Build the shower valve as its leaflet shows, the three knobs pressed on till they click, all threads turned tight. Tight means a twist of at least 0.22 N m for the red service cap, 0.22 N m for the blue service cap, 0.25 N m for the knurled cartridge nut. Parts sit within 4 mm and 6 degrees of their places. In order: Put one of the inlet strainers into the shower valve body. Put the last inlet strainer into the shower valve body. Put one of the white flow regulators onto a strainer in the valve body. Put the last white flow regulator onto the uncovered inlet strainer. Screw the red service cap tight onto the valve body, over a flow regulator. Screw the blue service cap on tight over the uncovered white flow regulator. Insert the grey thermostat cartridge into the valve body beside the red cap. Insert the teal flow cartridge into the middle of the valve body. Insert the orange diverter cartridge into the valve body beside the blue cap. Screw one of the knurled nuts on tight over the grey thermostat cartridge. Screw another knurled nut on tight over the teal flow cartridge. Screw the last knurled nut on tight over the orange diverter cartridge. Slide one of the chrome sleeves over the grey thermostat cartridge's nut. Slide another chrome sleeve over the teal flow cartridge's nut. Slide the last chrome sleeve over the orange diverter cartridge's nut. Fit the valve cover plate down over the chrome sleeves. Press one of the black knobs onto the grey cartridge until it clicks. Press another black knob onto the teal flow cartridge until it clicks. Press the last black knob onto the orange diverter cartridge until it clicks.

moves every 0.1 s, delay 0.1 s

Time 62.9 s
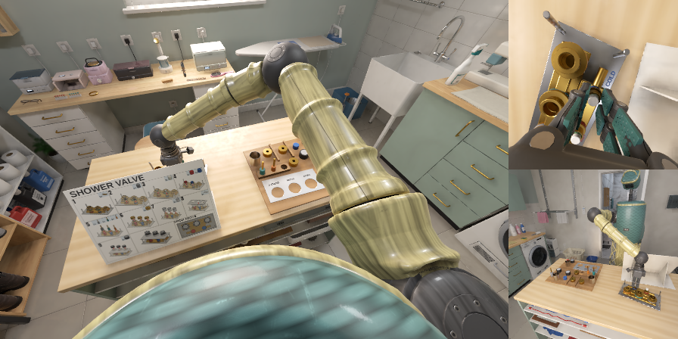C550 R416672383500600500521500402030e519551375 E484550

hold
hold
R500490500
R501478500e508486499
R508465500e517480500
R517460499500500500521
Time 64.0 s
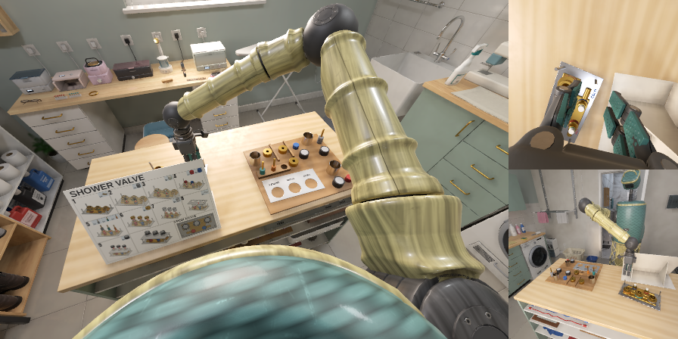C550 R439649384499600501521501402050e542534375 E484550

R567500501e561492495
R567501501e561495493
R568501501e561496490
R568500501499500499500e561497487
R567501500e563498483
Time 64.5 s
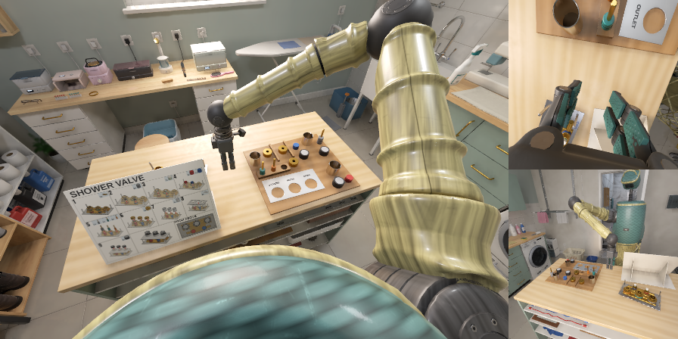C550 R474649385499600501521501402050e575530373 E484550

R567500501e562501480
R567501500e562503477
R567501501e561504474
R567501501e561507471
R567500501e560510467
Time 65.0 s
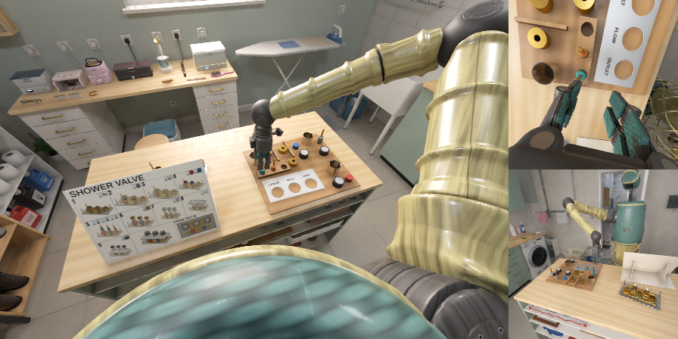C550 R510648387499600501521501402050e609531362 E484550

R567500500499500499500e560512463
R567501500e558514460
R567501501e555518458
R567501501e553522455
R567501501e549526453
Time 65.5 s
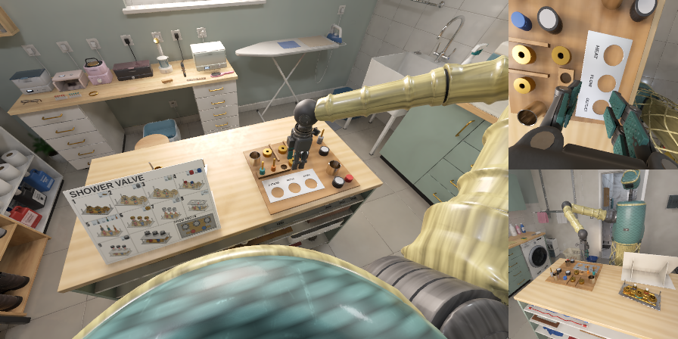C550 R546648388499600500521500402050e641538342 E484550

R566501501e546531451
R566501501
R567501501499500500500
R566502501
R565507501
